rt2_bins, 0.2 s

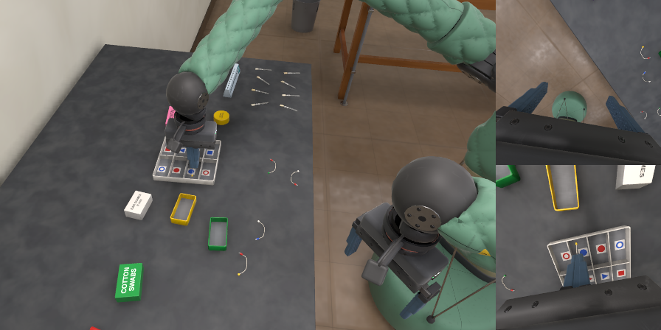R 871 -445 43, 0 0 -100, 81 -59 0, 0. L 789 44 186, 0 0 -100, 0 -100 0, 110. Camera 1123 148 721, -39 -56 -73, -84 53 4

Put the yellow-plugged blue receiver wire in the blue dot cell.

0 128 129 119 128 128 128 255 128 128 128 128 128 128 0
